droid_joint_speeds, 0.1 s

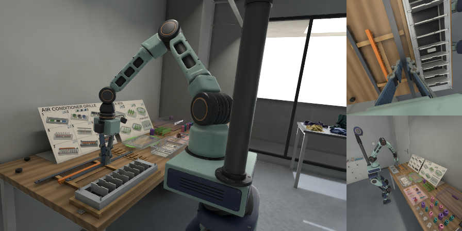R joints 31 41 43 117 -45 39 -49, 463 31 856, 2 0 -100, -100 -1 -2, 15. Torso joints 358. Base. Camera -138 610 1211, 44 -88 -17, -88 -46 8

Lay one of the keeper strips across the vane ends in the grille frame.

[0.07, -0.23, -0.03, 0.44, -0.04, -0.27, 0.12, 1.00, 0.000, 0.000, 0.000, 0.00]
